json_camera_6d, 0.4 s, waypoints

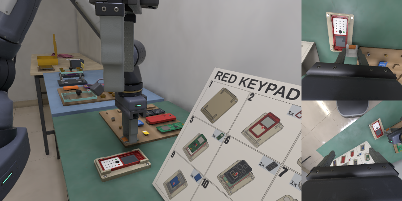R -38 -40 275, -3 95 31, 0 -31 95, 110. L -59 97 585, -3 95 32, -47 -29 83, 36. Base. Camera 336, 3 -95 -31
{"right": {"position": [-0.038, -0.040, 0.275], "rotation": [-1.000, -0.030, -0.009, 0.001, -0.310, 0.951], "gripper": 0.110}, "left": {"position": [-0.059, 0.097, 0.585], "rotation": [-0.884, 0.121, -0.452, -0.467, -0.293, 0.834], "gripper": 0.036}, "base": [0.000, 0.000, 0.000]}

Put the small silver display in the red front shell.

{"right": {"position": [-0.038, -0.040, 0.276], "rotation": [-1.000, -0.029, -0.008, 0.001, -0.310, 0.951], "gripper": 0.110}, "left": {"position": [-0.054, 0.127, 0.547], "rotation": [-0.885, 0.123, -0.448, -0.464, -0.291, 0.837], "gripper": 0.034}, "base": [0.000, 0.000, -0.001]}
